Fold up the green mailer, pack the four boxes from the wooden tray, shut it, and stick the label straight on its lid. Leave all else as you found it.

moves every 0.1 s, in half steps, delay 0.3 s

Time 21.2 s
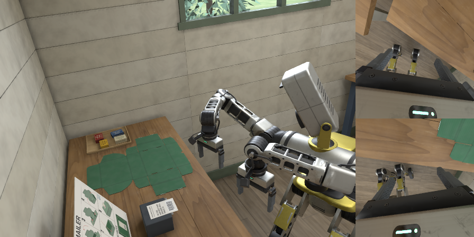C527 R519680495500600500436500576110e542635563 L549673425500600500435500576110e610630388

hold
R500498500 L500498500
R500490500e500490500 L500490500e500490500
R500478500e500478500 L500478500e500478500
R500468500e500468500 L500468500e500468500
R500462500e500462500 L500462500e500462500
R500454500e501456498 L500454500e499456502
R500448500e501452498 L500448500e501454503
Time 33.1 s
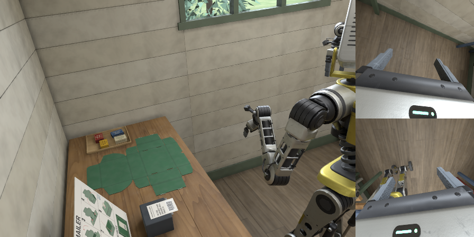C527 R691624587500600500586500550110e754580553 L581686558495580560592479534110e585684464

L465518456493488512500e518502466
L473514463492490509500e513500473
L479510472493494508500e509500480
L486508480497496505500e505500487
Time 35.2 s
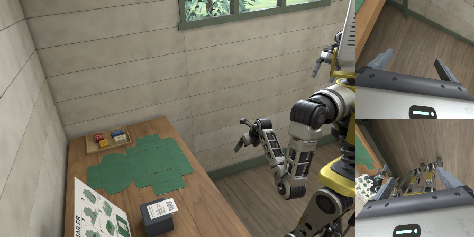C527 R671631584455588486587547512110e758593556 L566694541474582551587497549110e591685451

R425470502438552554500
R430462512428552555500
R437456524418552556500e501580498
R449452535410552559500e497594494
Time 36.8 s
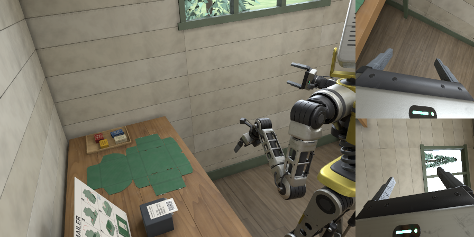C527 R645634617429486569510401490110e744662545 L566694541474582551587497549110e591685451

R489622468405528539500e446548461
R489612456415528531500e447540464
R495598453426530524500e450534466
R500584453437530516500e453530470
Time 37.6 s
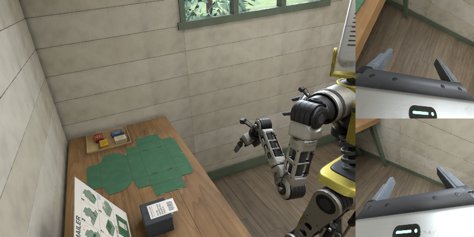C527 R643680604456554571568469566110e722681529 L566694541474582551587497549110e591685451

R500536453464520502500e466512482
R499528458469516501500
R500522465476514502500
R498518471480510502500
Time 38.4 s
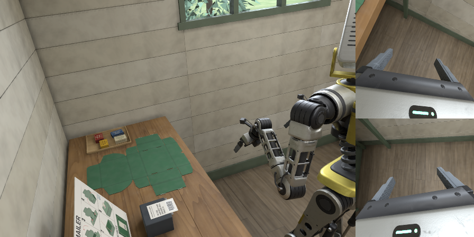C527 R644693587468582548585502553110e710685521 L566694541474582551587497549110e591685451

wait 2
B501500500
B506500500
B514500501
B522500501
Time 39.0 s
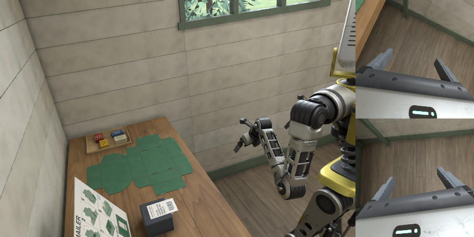C527 R643694586469583547585502552110e709685521 L566694541474582551587497549110e591685451

B529500501
B535500502
B542500502
B548500502
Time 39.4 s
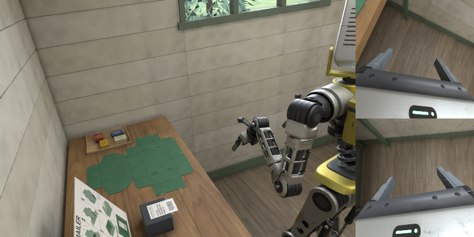C527 R640694592469582547585502552110e704685528 L562694546474582551587497549110e587685459

R499502502 B554500502
B558500503
B562500503
B565500503
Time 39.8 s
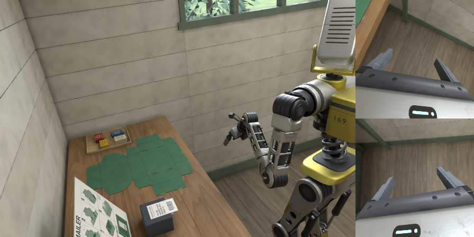C527 R629694608469582547585502553110e694685546 L552694562474582551587497550110e576685476

B568501503
B570501503
B572500503
B572500503
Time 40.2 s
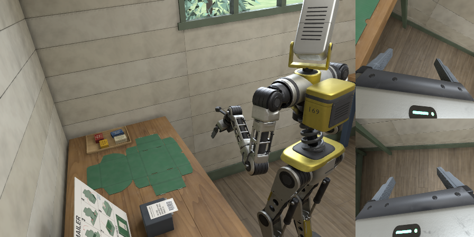C527 R614694632468582547585502553110e679685571 L538694585473582550586497550110e562685500

B571500503
B569500503
B567500503
B564500502
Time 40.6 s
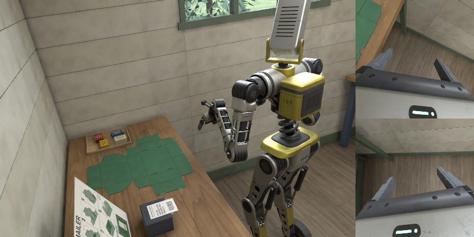C527 R597694659468583546584502554110e662685598 L520694611473582550586497551110e546685526

B560500502
B556500503
B551500503
B545500502
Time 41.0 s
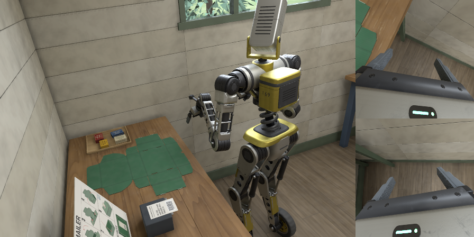C527 R580694683468583546584502555110e646685623 L505694635473582550585497552110e531685549

B539500501
B533500501
B526500501
B518500501
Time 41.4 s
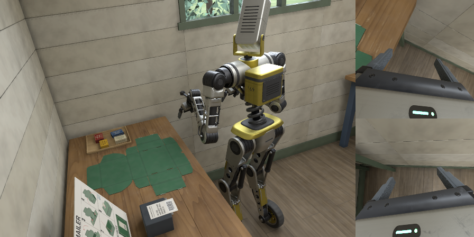C527 R568694701467583546583502555110e635685640 L493694653472582549585497552110e520685566

B510500501
hold
B501500505
B501500513
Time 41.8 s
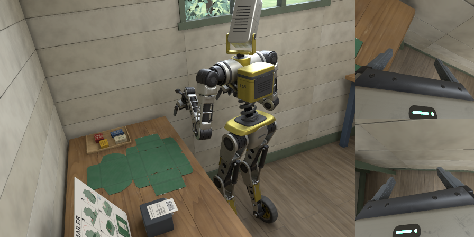C527 R562694710467583546583502556110e630685647 L487694661472582549585497553110e516685573

L500500500 B502500523
B503500531
R498500499 L499500497 B505500539
B505501546
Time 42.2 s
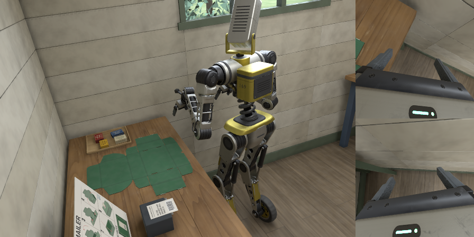C527 R559694709466582545582502558110e628685650 L485694659471582549584497555110e517685571

B506501553
B506500559
B506500565
B507500570
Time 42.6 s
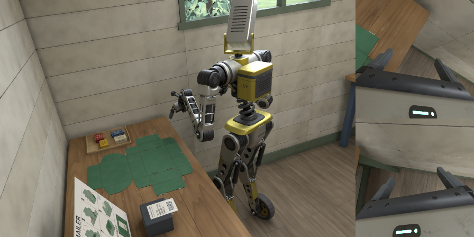C527 R544694707461583540574502568110e620685657 L477694648465582545576497565110e520685564

R498498499 B507501574
L498500499498498499500 B508501578
B508501580
B508500581
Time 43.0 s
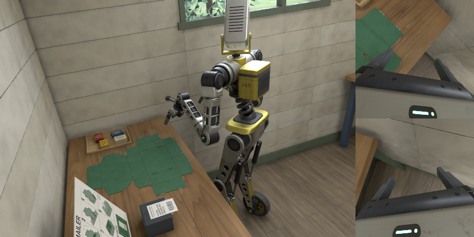C527 R522694700453583532559502581110e605685667 L468694628457582537561497579110e527685555

B508500582
B508501582
B508501581
B507501579
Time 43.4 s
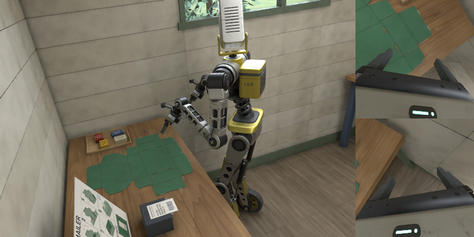C527 R497694686447583519537502593110e585685674 L462694603449583524540497592110e537685546

B507500576
B507500571
B507500567
B506501562
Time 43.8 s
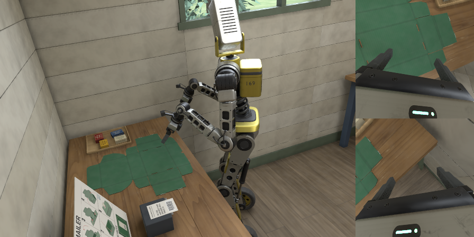C527 R476694665444583506513502599110e566685675 L463694577445583511516497599110e550685540

B505501555
B505500548
L501500503 B504500542
R501502503 B503500534
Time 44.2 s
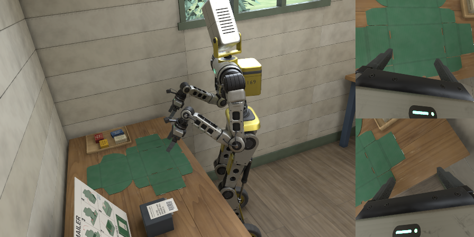C527 R464694646444583495494502600110e550685673 L468694556444583500496497600110e560685538

B503500526
L500500500 B502500517
R499500502 L497500501500502500500 B501500509
L499500502
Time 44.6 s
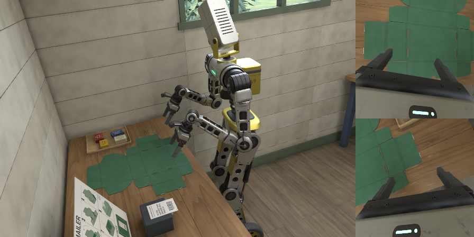C527 R458694633445583488482502598110e542685671 L474694545444583494484497599110e566685537

hold
hold
hold
hold
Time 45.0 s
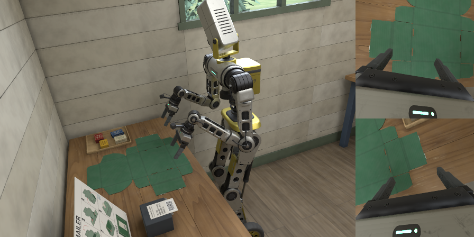C527 R457694631445583487479502598110e541685671 L475694543444583493483497598110e567685537

B505500505
B517500517
B528501529
B530501531
B520500520
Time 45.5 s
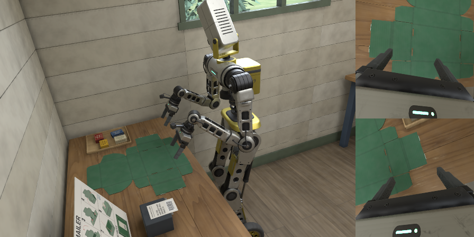C527 R456694630445582486478502598110e537685670 L474693542444583492482497598110e565685537

hold
hold
hold
hold
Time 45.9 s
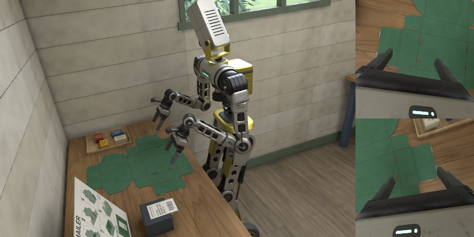C527 R444694619447583482471502596110e524685666 L468694533445583488475497597110e561685535

hold
hold
R478510494502500497486 L483510485500500496486
R452522488503498490462 L463522469502498489462
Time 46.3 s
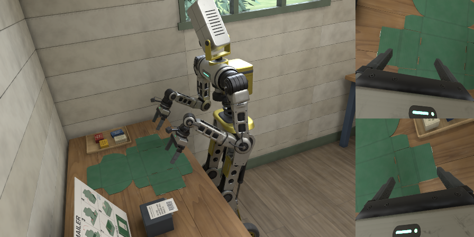C527 R445694620446583482472502596110e524685666 L469694533445583488475497597110e561685535

R428532484505498484500 L444532453505496484500
R416536481506498482476 L435536448504496481477
R411538478508498482500 L431538443504496481500
R411538478508498482477 L432540442504496481476
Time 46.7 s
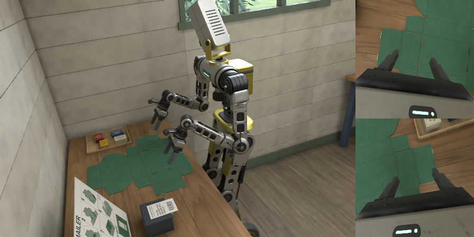C527 R438697618451585483471502596072e515685662 L464697529450586488474498597072e552684532

R411538478506498482500 L432540442504496481500
R412538481506498482481 L433538444504498481482
R416542481506498482500 L435542448503498483500
R423544481506498485495 L442546452502496485495
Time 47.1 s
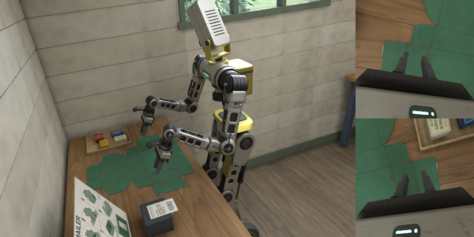C527 R418706613463592488470500595026e495679653 L449706516463592490471498596025e534679527

R446542485503498490500 L460544465502498489500
R472538493 L479538481
R489532498500500500500 L492530493500500500500
R496524500 L497524498
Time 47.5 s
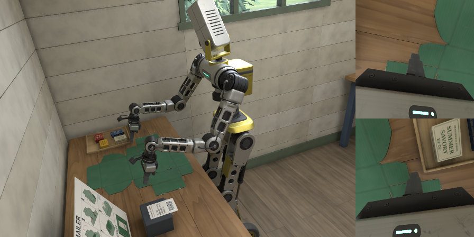C527 R401715609475597492468500595000e479667644 L436715506475597492468500595000e518671524

R498514499 L498514499
R500514500 L498514499498500499500
R500514500501500498500
hold
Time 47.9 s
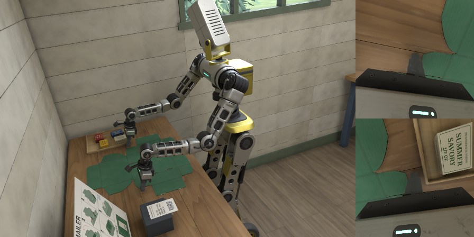C527 R399720608476597492468500595000e477665643 L434720504476597493468499595000e517670524

hold
R505508496 L501508505
R510504492 L502502513
R512502484 L500502521
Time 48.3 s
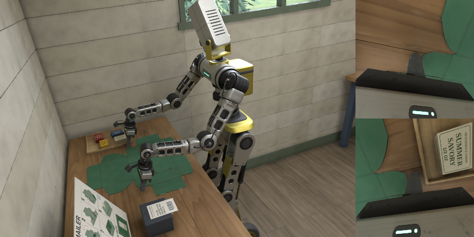C527 R399720608476597492468500595000e477665643 L434720504476597492468500595000e517670524

R512502479 L496500523
R506498485 L495498516
R502492492 L499490506502500501500
R503474490492498498500 L498474508508502502500
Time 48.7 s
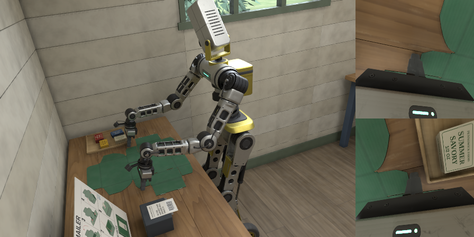C527 R400720606476597493468499595000e478666642 L434720507477597492468501595000e517671526

R504458486486496496500 L495458513514504504500
R508448475482494494500 L490448524518504506500
R511444462481494493500 L488444537519504507500
R517450447481494493500 L483450553519506507500
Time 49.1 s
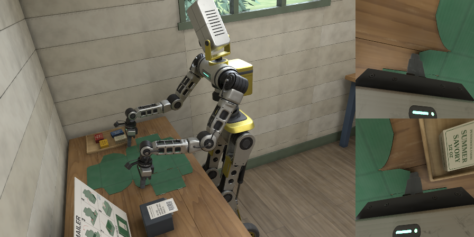C527 R401716605477597490468502595000e478666642 L434716508476597495469498595000e517670525

R521464436481494493500 L479462564519506507500
R524482428481496493500 L476482569519506507500
R524500428481496493500 L475500571519504504500
R521510433482496494500 L477518570517504503500
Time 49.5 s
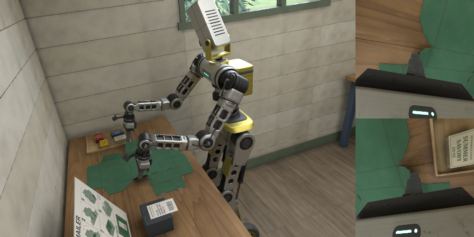C527 R403704598482596477464515592000e477665639 L431704515471596508472484595000e514669527

R519522439484496495500 L479522564515504506500
R517536447490496497500 L484536551511504504500
R514546460495498497500 L487544539
R508548475 L492548525503500502500
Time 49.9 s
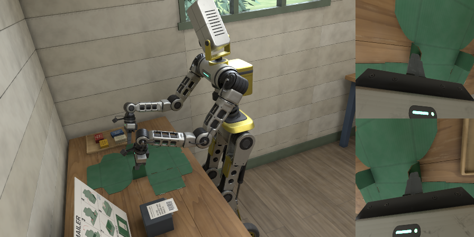C527 R408705583487592464463529588000e479665634 L426705530468593521476471593000e512669533

R505546487 L495546516502500501500
R502534492499500502500 L499536506
R502518497 L501518503
R510484503503500502500 L510484503496498500500
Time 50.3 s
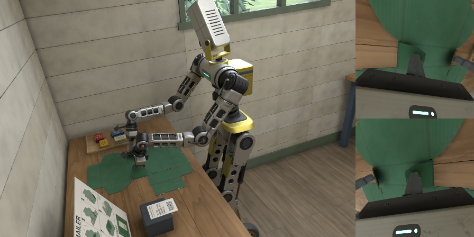C527 R411714575489591460462533587000e480664631 L423714538467591525478466592000e512670536

R523460511508502502500 L525458505492498498500
R544452528512504503500 L551452504489498496500
R562466548514504504500 L577466499487496495500
R571484560514504504500 L594484495487496495500
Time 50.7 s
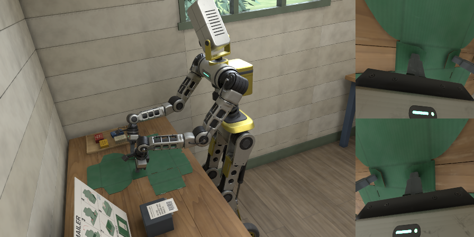C527 R412714575488592462462531587000e483667631 L424714539467592523477469592000e514672537

R573498566512502503500 L597498492487498495500
R572504568512502503500 L599506489489498496500
R569508573512504503500 L598508483489496496500
R563510579512504503500 L597510473487496495500
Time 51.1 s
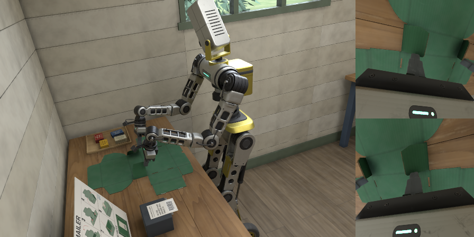C527 R426708585484594471464522591000e495677639 L441708539470594513474478594000e529680537

R554512585514502504500 L595512465487496495500
R548514588514502504500 L591514456489496496500
R544516591512504503500 L588516452490498494500
R545520589512504503500 L588520457490498494500
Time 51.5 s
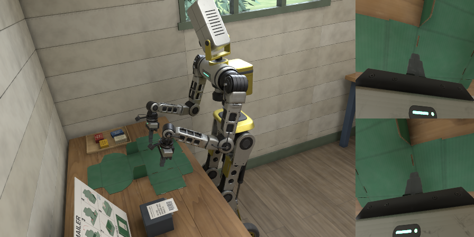C527 R440710602481596480466513593000e509684651 L463710534472596504471488595000e547684535

R545524582511502504500 L585524462489498496500
R541526561508502502500 L567526477492498498500
R533524535 L546526492497498498500
R517516515 L523516497
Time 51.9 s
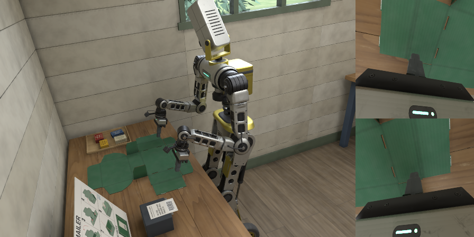C527 R450714621477597489467503594000e521685665 L482714525476597495469497595000e566684532

L507506500498500499500
R500502500
hold
R501502498
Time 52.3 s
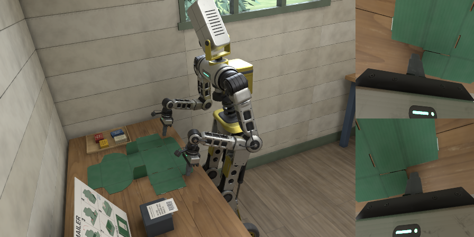C527 R455718628476597492468501595000e527685669 L491718523476597492468500595000e573683532

R506508494 L499508506
R511514490 L498516515
R510512487 L498512520
R507504483 L493502519
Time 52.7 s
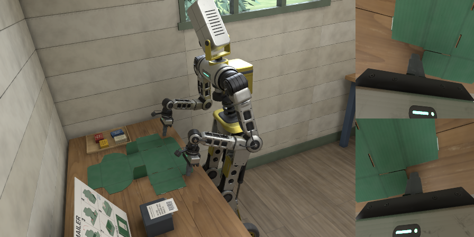C527 R455718628477597492468500595000e527685669 L491718523477597492468500595000e573683533

R504498486500500500500 L495496513
R502492492 L497490505502502501500
R503474490492498498500 L498474508508504502500
R505458484486496496500 L495458513513504505500
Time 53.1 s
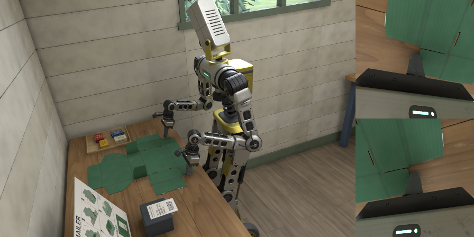C527 R457720625476597493468500595000e528685668 L490720526477597491468501595000e573683534

R506448474482496494500 L492450525518504506500
R511446462481494493500 L488446537519504507500
R517452447479494492500 L484452551519506507500
R520462435481494493500 L480462562519506507500
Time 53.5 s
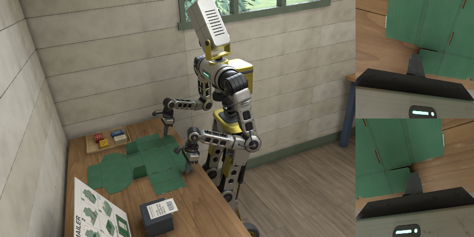C527 R458713624478597488467505594000e527685667 L489713528475597497470495595000e571683534

R522480427481494493500 L476480572520506505500e474510536
R521494429481496493500 L475496574520506505500e483508541
R522508434482496494500 L477512570518506506500
R520520438484496495500 L479526564516504505500
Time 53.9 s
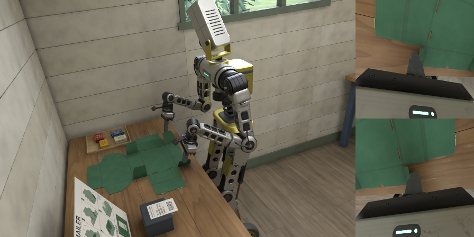C527 R461704613483595474464519591000e525686659 L486703538471595510474481595000e565685538

R517536447489496496500 L483538553512502503500
R512544460492498498500e516500500 L486544540508502502500
R508546475e505500519 L492546525
R505546487e504500521 L496544514
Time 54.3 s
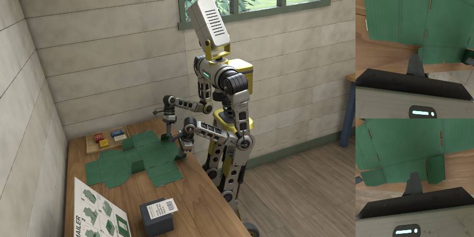C527 R466707599488592462463531587000e528686654 L481707552468592523478469592000e564686545

R503534495 L498534508
R502520497500498500500 L500520504
R501502498502490504500 L501500503497510501500
R500486500504482505500 L501482503493520500500
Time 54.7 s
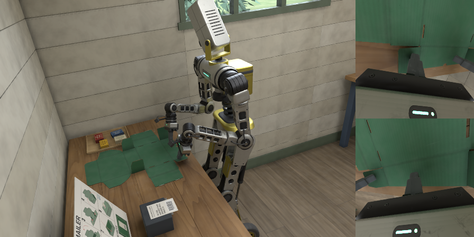C527 R467717594489591460463533587000e530686657 L479716557468591525479467592000e567685547

R501478503504474505500 L499470502491528499500
R501476503506470506500 L497468501489532498510
R501474503506468506500 L494472499489534498507
R504476500507468504500 L489476498490534497506
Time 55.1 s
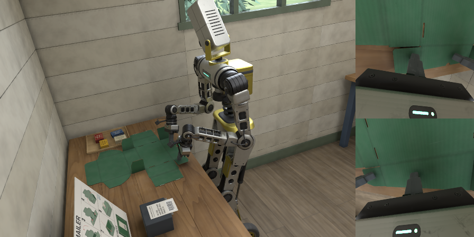C527 R468716594490592461454531583000e526686659 L479715558470592525488470595000e564686544

R506478501507468504500 L484482495490534497500
R508478502506468506500 L481486493491532499515
R512480503506468506500 L475494492491534499500
R514482504506468506500 L471498490489534498511
